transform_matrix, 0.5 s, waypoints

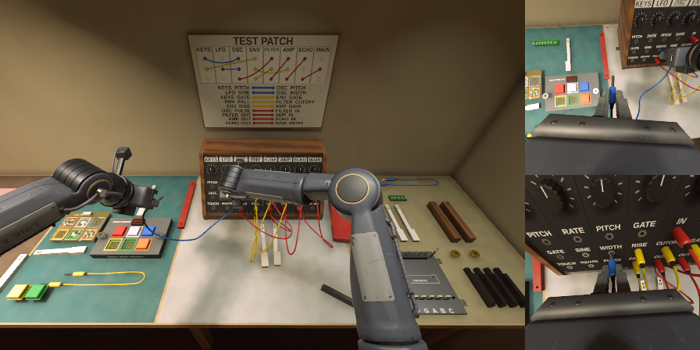R 621 79 112, 47 0 -88, 0 -100 0, 12. L 484 303 260, 52 -10 -85, -18 -98 0, 12. Base. Head 0 42. Camera 57 2 746, 74 0 -67, 0 -100 0
right matrix: 0.882 0.002 0.471 0.621 0.001 -1.000 0.001 0.079 0.471 0.000 -0.882 0.112; gripper: 0.012
left matrix: 0.834 -0.181 0.521 0.484 -0.151 -0.983 -0.100 0.303 0.531 0.005 -0.848 0.260; gripper: 0.012
base: 0.000 0.000 0.000
head: -0.002 0.733

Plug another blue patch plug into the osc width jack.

right matrix: 0.879 0.001 0.478 0.646 0.000 -1.000 0.001 0.079 0.478 -0.001 -0.879 0.100; gripper: 0.000
left matrix: 0.834 -0.181 0.521 0.483 -0.151 -0.983 -0.100 0.303 0.530 0.005 -0.848 0.260; gripper: 0.000
head: -0.004 0.733
